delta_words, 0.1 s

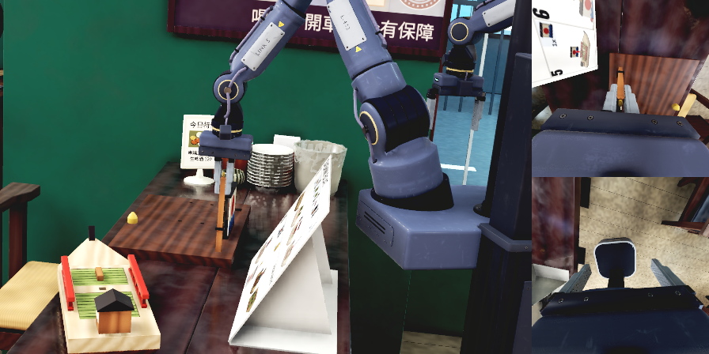R 481 374 2024, 0 100 0, 97 0 25, 110. L -51 515 1803, 0 100 0, -100 0 10, 11. Base. Camera 1433, 2 26 97, 100 -8 0

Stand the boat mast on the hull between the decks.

R right 0 tipaway 0 L up 9 close 11 B500500500
